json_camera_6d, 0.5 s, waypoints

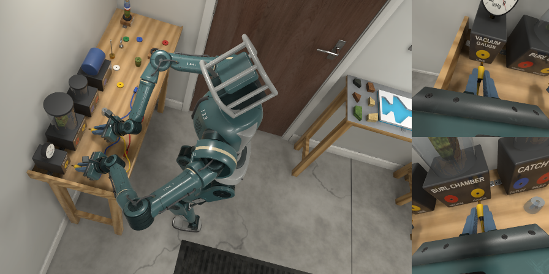R -493 -30 1552, -89 6 46, 21 -84 50, 14. L -532 127 1458, -85 10 51, 20 -84 50, 13. Base. Camera 2318, 18 -48 -86
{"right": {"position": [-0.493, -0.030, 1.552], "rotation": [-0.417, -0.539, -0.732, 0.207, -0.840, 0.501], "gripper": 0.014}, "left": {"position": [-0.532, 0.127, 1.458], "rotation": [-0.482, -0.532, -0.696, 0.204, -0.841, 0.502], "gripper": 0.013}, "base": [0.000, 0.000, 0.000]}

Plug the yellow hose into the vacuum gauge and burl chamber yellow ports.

{"right": {"position": [-0.508, -0.035, 1.551], "rotation": [-0.417, -0.534, -0.735, 0.198, -0.843, 0.500], "gripper": 0.000}, "left": {"position": [-0.544, 0.124, 1.455], "rotation": [-0.480, -0.537, -0.694, 0.211, -0.838, 0.503], "gripper": 0.000}, "base": [0.000, 0.000, 0.000]}
